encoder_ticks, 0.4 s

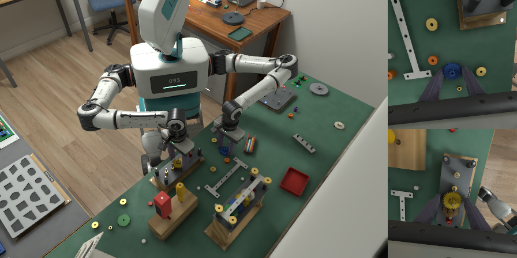R joints 103 20 -90 95 102 -93 -48, 437 -46 73, 0 0 -100, -84 -55 0, 64. L joints 116 45 -115 121 -77 76 13, 381 180 13, 0 0 -100, -84 -54 0, 50. Torso joints 221. Base. Camera 1072 -153 1029, -63 17 -76, 24 97 2
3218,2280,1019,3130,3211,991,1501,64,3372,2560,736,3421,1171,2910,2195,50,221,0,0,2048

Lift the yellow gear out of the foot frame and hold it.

3218,2282,1020,3132,3211,991,1502,24,3372,2560,736,3422,1170,2910,2195,64,221,0,0,2048
